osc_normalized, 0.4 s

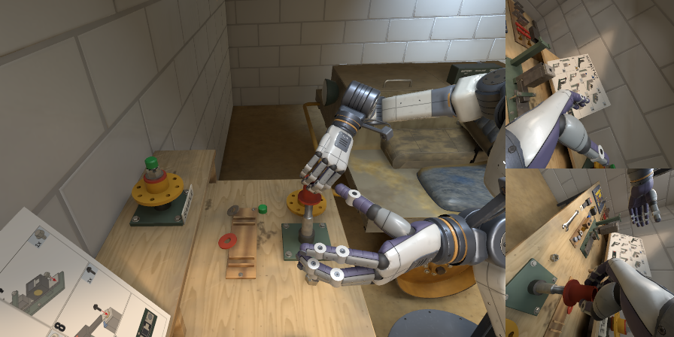R 529 -90 207, 54 -7 -84, 13 99 0, 27, tips 15 24 124, 21 65 125, 4 67 125, -13 61 122, -28 62 109. L 566 208 370, 86 -49 15, -51 -85 15, 96, tips 15 12 123, 21 -106 124, 4 -106 125, -13 -107 122, -28 -104 102. Base. Camera 647 511 658, 4 -83 -56, -100 -2 -4

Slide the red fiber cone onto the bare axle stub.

[0.004, 0.014, -0.097, 0.011, 0.009, 0.000, 0.74, 0.000, 0.000, 0.000, 0.000, 0.000, 0.000, 0.000, 0.000, 0.000, 0.000, 0.000, 0.000, 0.000, 0.000, 0.000, 0.000, 0.000, 0.000, 0.000, 0.000, 0.000, -1.00, 0.000, 0.000, 0.000, 0.000, 0.000, 0.000, 0.000, 0.000, 0.000, 0.000, 0.000, 0.000, 0.000, 0.000, 0.000, 0.000, 0.000, 0.000]
